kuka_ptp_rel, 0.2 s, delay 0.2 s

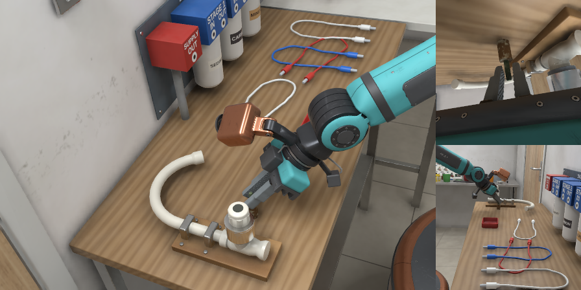R joints -43 -12 130 -1 17 1, 488 397 55, 52 48 -71, -68 74 0, 16. Camera 104 885 755, 50 -55 -67, -80 -59 -11

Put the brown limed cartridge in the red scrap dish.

PTP_REL {A1 0.01, A2 -0.16, A3 -0.24, A4 0.04, A5 0.39, A6 -0.05}
GRIP(0.0)
